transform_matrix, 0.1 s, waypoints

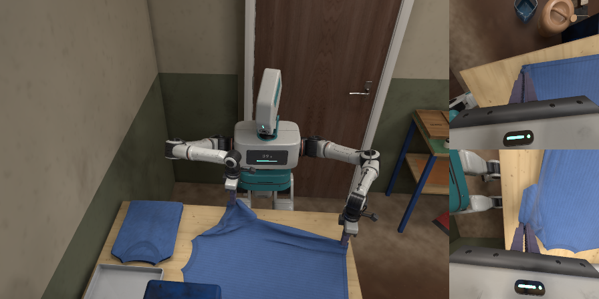R 369 -161 146, 1 0 -100, 99 -16 1, 5. L 527 326 73, 0 0 -100, 99 -15 0, 4. Base. Camera 1509 -110 1387, -77 -6 -63, -5 100 -3
right matrix: 0.161 0.987 0.009 0.369 0.987 -0.161 -0.004 -0.161 -0.002 0.010 -1.000 0.146; gripper: 0.005
left matrix: 0.151 0.989 0.002 0.527 0.989 -0.151 0.002 0.326 0.002 0.001 -1.000 0.073; gripper: 0.004
base: 0.000 0.000 0.000

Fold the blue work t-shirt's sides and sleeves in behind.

right matrix: 0.158 0.987 -0.001 0.350 0.987 -0.158 0.000 -0.155 0.000 -0.002 -1.000 0.130; gripper: 0.007
left matrix: 0.142 0.990 -0.003 0.520 0.990 -0.142 -0.004 0.327 -0.004 -0.002 -1.000 0.071; gripper: 0.000
base: 0.001 0.000 -0.001
